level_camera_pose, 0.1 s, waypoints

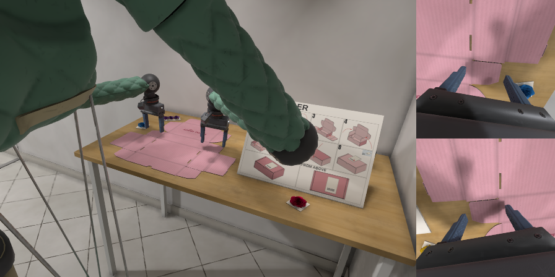R 37 525 1039, -4 100 2, -95 -4 30, 85. L -239 524 1171, 4 100 -2, -83 4 55, 85. Base. Camera 562, 1 44 90, 100 -3 0
R509631510496600502405496530085 L440631543504600498417504555085 B500500500

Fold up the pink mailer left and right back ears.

R509635510496600502405496530085 L441635543504600498416504555085
